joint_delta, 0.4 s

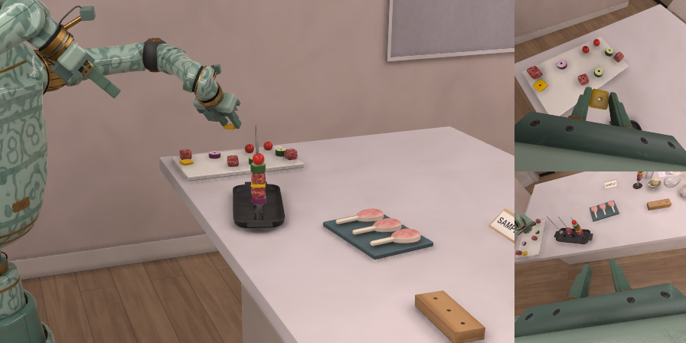R joints 113 46 -72 103 -107 86 -11, 525 -125 391, 48 52 -70, 74 -68 1, 34. L joints 100 61 -96 103 113 -147 1, 484 475 170, 6 70 -71, 100 -9 1, 32. Torso joints 347. Base. Camera 1447 -1416 734, -40 86 -32, 91 42 -1

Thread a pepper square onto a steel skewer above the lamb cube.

L496460567543450526363499 B500500500
